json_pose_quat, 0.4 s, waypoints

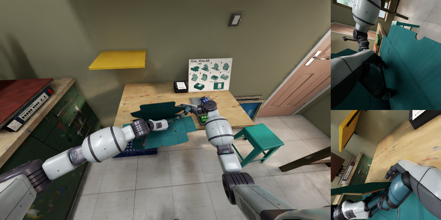R 681 -110 885, -41 89 -21, 88 31 -37, 77, tips 21 8 153, 29 108 154, 4 104 155. L 649 -7 824, 68 2 -73, -9 99 -6, 75, tips 22 -10 153, 30 -107 155, 6 -106 154. Base. Head -4 47. Camera 166 -5 1489, 68 -5 -73, -7 -100 0
{"right": {"position": [0.681, -0.110, 0.885], "rotation": [0.583, -0.539, -0.562, -0.232], "gripper": 0.077, "thumb": [0.021, 0.008, 0.153], "index": [0.029, 0.108, 0.154], "middle": [0.004, 0.104, 0.155]}, "left": {"position": [0.649, -0.007, 0.824], "rotation": [0.365, -0.052, 0.929, -0.012], "gripper": 0.075, "thumb": [0.022, -0.010, 0.153], "index": [0.030, -0.107, 0.155], "middle": [0.006, -0.106, 0.154]}, "base": [0.000, 0.000, 0.000], "head": [-0.074, 0.818]}

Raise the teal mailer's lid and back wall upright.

{"right": {"position": [0.725, -0.110, 0.879], "rotation": [0.657, -0.569, -0.471, -0.150], "gripper": 0.079, "middle": [0.005, 0.107, 0.155]}, "left": {"position": [0.649, -0.001, 0.826], "rotation": [0.328, -0.051, 0.943, -0.010], "gripper": 0.074, "thumb": [0.032, -0.013, 0.153], "index": [0.032, -0.108, 0.155]}}
